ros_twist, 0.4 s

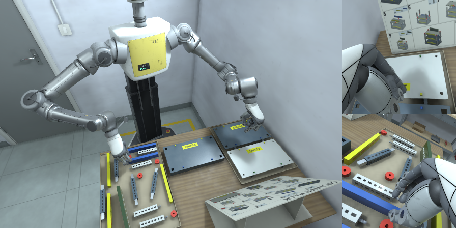R 450 -316 62, 5 21 -98, 97 -24 0, 21, tips 15 32 134, 25 70 135, 6 69 135, -11 44 71. L 677 261 157, -4 -23 -97, -97 -20 9, 0, tips 22 -48 87, 19 -52 135, 7 -47 80, -11 -44 71. Base. Camera 1001 -354 871, -62 34 -71, 50 87 -2

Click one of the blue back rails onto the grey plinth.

right_twist: {linear: {x: 0.000, y: 0.000, z: -0.004}, angular: {x: -0.01, y: 0.00, z: -0.01}}
right_gripper: {position: 0.022}
right_thumb: {thumb_x: 0.000, thumb_y: 0.000, thumb_z: 0.000}
right_index: {index_x: 0.000, index_y: 0.000, index_z: 0.000}
right_middle: {middle_x: 0.000, middle_y: 0.000, middle_z: 0.000}
right_ring: {ring_x: 0.000, ring_y: 0.000, ring_z: 0.000}
left_twist: {linear: {x: 0.035, y: 0.108, z: -0.105}, angular: {x: 0.28, y: -0.37, z: -0.52}}
left_gripper: {position: 0.000}
left_thumb: {thumb_x: 0.000, thumb_y: 0.000, thumb_z: 0.000}
left_index: {index_x: 0.000, index_y: 0.000, index_z: 0.000}
left_middle: {middle_x: 0.000, middle_y: 0.000, middle_z: 0.000}
left_ring: {ring_x: 0.000, ring_y: 0.000, ring_z: 0.000}
cmd_vel: {linear: {x: 0.000, y: 0.000}, angular: {z: 0.000}}
